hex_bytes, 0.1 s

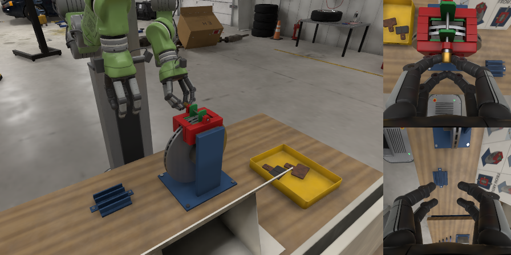R -177 289 588, 0 100 0, 56 0 -83, 40, tips 18 -28 146, 18 28 147, -18 28 147, -18 -28 146. L -29 365 754, 30 85 -44, -83 0 -56, 10, tips 18 12 146, 18 -14 146, -18 -5 145, -18 5 146. Base. Camera 640, 0 51 86, 100 0 0

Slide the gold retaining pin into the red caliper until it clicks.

800805803800800800AED8008008008008008008008008008008008007D88027EC800800800FFF80384E83D8007A286A8007A186B800854860800800800
